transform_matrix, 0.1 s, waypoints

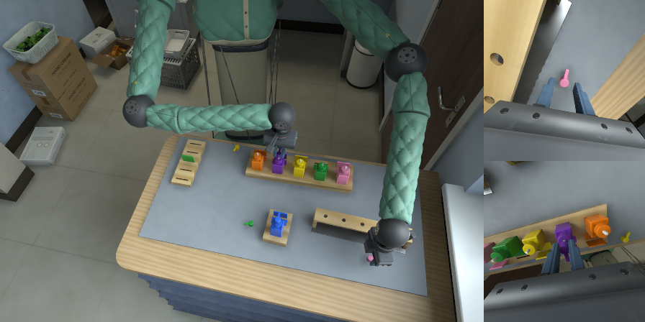R 625 172 146, 0 0 -100, -23 -97 0, 18. L 973 471 43, 0 0 -100, 100 3 0, 36. Base. Camera 1351 107 1159, -56 -6 -82, -3 100 -5
right matrix: 0.973 -0.229 -0.003 0.625 -0.229 -0.973 -0.003 0.172 -0.002 0.004 -1.000 0.146; gripper: 0.018
left matrix: -0.026 1.000 -0.002 0.973 1.000 0.026 0.001 0.471 0.001 -0.002 -1.000 0.043; gripper: 0.036
base: 0.000 0.000 0.000

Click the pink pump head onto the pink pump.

right matrix: 0.972 -0.234 -0.003 0.625 -0.234 -0.972 -0.003 0.172 -0.003 0.003 -1.000 0.144; gripper: 0.009
left matrix: -0.025 1.000 -0.002 0.973 1.000 0.025 0.001 0.472 0.002 -0.002 -1.000 0.034
base: 0.000 0.000 0.001
